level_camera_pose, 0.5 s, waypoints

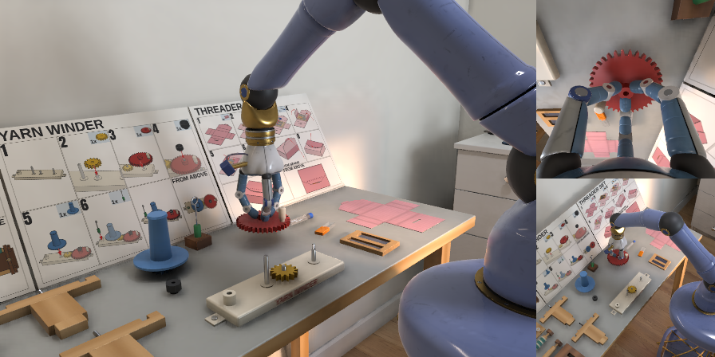R -20 317 884, 0 100 0, -26 0 97, 15, tips 0 -15 145, 14 7 145, -14 8 145. Base. Camera 378, -1 26 96, 100 3 0
R495579471500600500474500597015t500500500i500500500m500500500 B500500500

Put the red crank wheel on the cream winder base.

R510569448500600500424500564000t500513494i483491491m518490489
